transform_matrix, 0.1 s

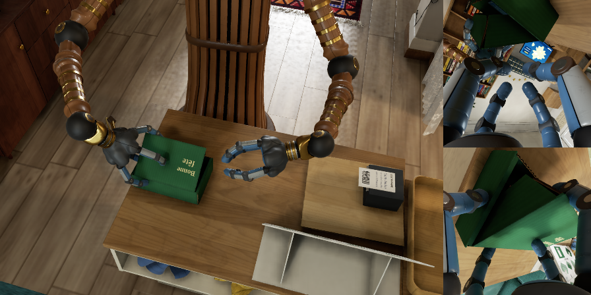R 722 -102 947, -28 54 -79, 30 83 46, 102, tips 0 -70 179, 80 -1 182, -1 52 176, -74 1 181. L 737 161 1010, 26 -92 -27, 15 32 -94, 32, tips 0 26 178, 26 0 179, 0 -25 178, -26 0 179. Base. Camera 1537 283 2119, -61 -11 -78, -19 98 1
right matrix: -0.909 0.305 -0.283 0.722 0.111 0.834 0.541 -0.102 0.401 0.461 -0.792 0.947; gripper: 0.102; thumb: 0.000 -0.070 0.179; index: 0.080 -0.001 0.182; middle: -0.001 0.052 0.176; ring: -0.074 0.001 0.181
left matrix: -0.953 0.147 0.264 0.737 -0.206 0.319 -0.925 0.161 -0.220 -0.936 -0.274 1.010; gripper: 0.032; thumb: 0.000 0.026 0.178; index: 0.026 0.000 0.179; middle: 0.000 -0.025 0.178; ring: -0.026 0.000 0.179
base: 0.000 0.000 0.000

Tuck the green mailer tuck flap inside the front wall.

right matrix: -0.914 0.280 -0.293 0.720 0.102 0.859 0.502 -0.101 0.392 0.429 -0.814 0.943; gripper: 0.086; thumb: 0.000 -0.047 0.175; index: 0.057 -0.003 0.180; middle: -0.003 0.032 0.172; ring: -0.045 -0.009 0.176
left matrix: -0.953 0.147 0.263 0.737 -0.206 0.320 -0.925 0.162 -0.220 -0.936 -0.275 1.010; index: 0.026 0.000 0.178; middle: 0.000 -0.026 0.179
